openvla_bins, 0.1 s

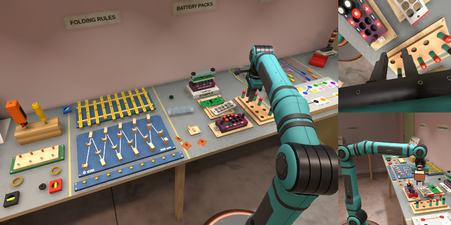R 398 -77 1076, 2 74 67, 3 -67 74, 29. Camera 809, -2 -74 -67

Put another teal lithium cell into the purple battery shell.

144 122 137 129 142 140 67
